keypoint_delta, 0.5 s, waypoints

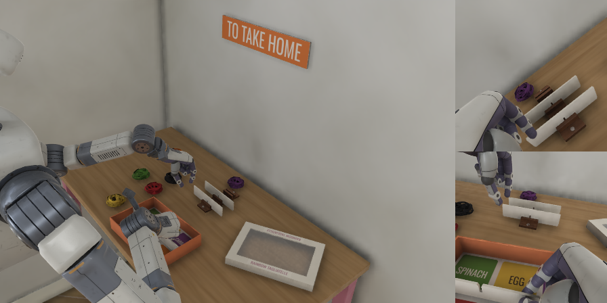R -179 864 968, -28 85 44, 82 -3 57, 0, tips 15 38 124, 17 52 125, 6 45 65, -10 43 57, -22 41 52. L -114 809 1155, 15 99 -5, -85 11 -51, 9, tips 15 -29 125, 15 -64 125, 6 -43 75, -10 -41 66, -22 -39 59. Base. Camera 905, 2 51 86, 100 -3 0

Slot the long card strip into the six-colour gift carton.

R501505499t500507498i501494498m500500500r500500500l501499501 L576513491485500519470503524t500500500i499500500m500500500r500500500l500500500 B500500500
